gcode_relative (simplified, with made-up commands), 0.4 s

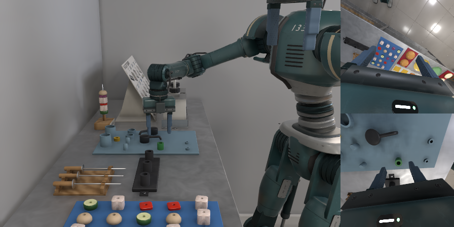R 484 -189 948, 0 -1 -100, -99 12 0, 61. L 351 348 1294, 0 0 -100, 0 100 0, 110. Base. Camera 763 942 1341, -26 -93 -27, -96 27 0

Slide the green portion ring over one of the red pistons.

T1 G91 G1 X0.8 Y2.4 Z-5.1 A0.1 B-0.2 C0.6 S61.2
